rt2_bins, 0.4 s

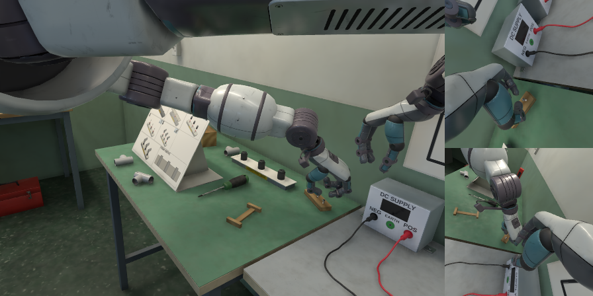R 651 -492 214, -1 0 -100, 64 77 0, 34, tips 21 31 153, 30 86 155, 6 86 154. L 727 -377 41, 24 18 -95, -45 89 6, 8, tips 24 -38 133, 26 -78 135, 8 -54 93. Base. Camera -121 -499 496, 81 46 -37, 51 -86 4

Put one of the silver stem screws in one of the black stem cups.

0 128 128 128 128 128 128 182 128 128 128 128 128 128 128 128 128 128 128 122 128 128 128 239 128 128 128 128 128 128 128 128 128 128 128 128
